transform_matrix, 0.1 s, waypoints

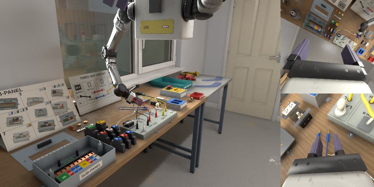R -27 -188 864, -52 63 -57, 77 64 1, 32. L 468 40 1447, 12 -43 -89, -96 -27 0, 94. Base. Camera 1057 553 1336, -79 -54 -29, -56 83 0
right matrix: -0.368 0.769 -0.522 -0.027 0.437 0.639 0.634 -0.188 0.821 0.006 -0.571 0.864; gripper: 0.032
left matrix: 0.239 -0.964 0.116 0.468 -0.861 -0.265 -0.435 0.040 0.450 0.004 -0.893 1.447; gripper: 0.094
base: 0.000 0.000 0.000

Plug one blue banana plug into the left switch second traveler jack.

right matrix: -0.370 0.768 -0.522 -0.027 0.438 0.640 0.632 -0.188 0.819 0.005 -0.573 0.864; gripper: 0.023
